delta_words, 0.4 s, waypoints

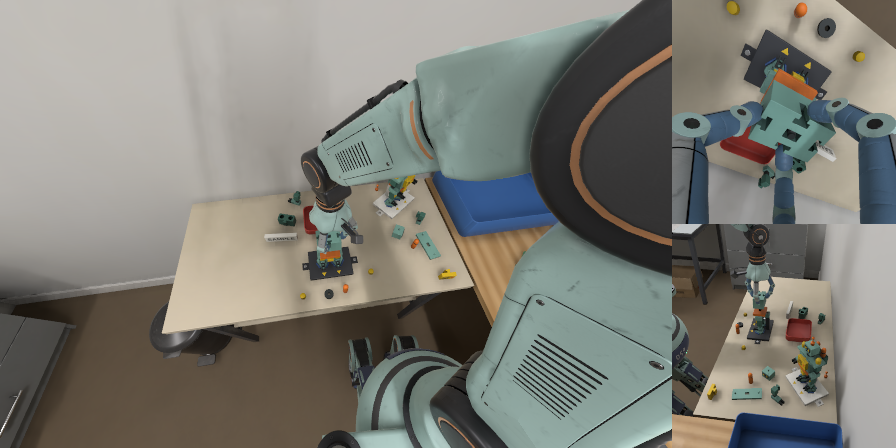R -13 521 285, 0 100 0, -99 0 -15, 46, tips 0 -29 146, 27 16 146, -27 16 146. Base. Camera 705, 0 85 53, 100 0 0

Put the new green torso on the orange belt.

R down 27 away 1 tipaway 0 close 15t500509497i485495495m514493495
